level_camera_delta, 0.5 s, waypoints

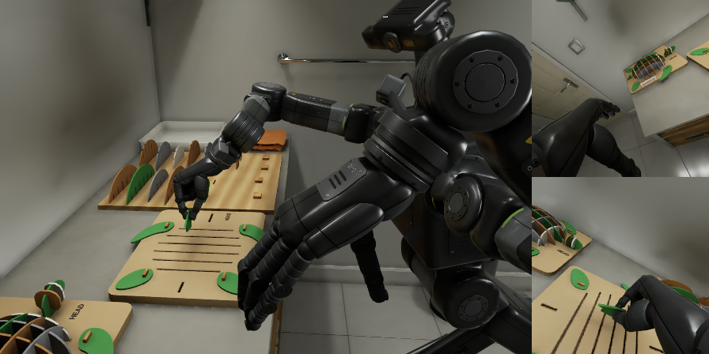R -175 444 873, -10 99 -14, -98 -7 18, 0, tips 15 40 125, 16 54 126, 6 45 65, -10 42 57, -22 41 52. L 44 254 333, 0 100 0, 100 0 10, 96, tips 15 12 123, 21 -106 124, 4 -106 125, -13 -107 122, -28 -104 102. Base. Camera 1362, 0 38 93, 100 1 0

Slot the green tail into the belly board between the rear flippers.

R498518385495500501500t501507497i501492497m500500500r500500500l500500500 L500500500500500500500
